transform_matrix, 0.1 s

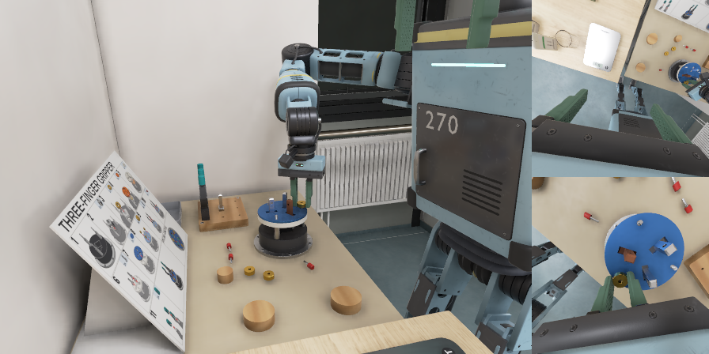R 346 -210 114, 0 0 -100, 82 -57 0, 24. L 333 184 484, 0 0 -100, 0 -100 0, 110. Base. Camera 663 553 473, -26 -91 -33, -96 29 -4
right matrix: 0.569 0.822 0.003 0.346 0.822 -0.569 0.000 -0.210 0.002 0.002 -1.000 0.114; gripper: 0.024
left matrix: 1.000 -0.001 0.005 0.333 -0.001 -1.000 0.000 0.184 0.005 0.000 -1.000 0.484; gripper: 0.110
base: 0.000 0.000 0.000

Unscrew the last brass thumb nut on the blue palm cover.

right matrix: 0.839 0.543 0.002 0.346 0.543 -0.839 -0.001 -0.210 0.001 0.002 -1.000 0.114; gripper: 0.039
left matrix: 1.000 -0.001 0.005 0.334 -0.001 -1.000 0.000 0.184 0.005 0.000 -1.000 0.484
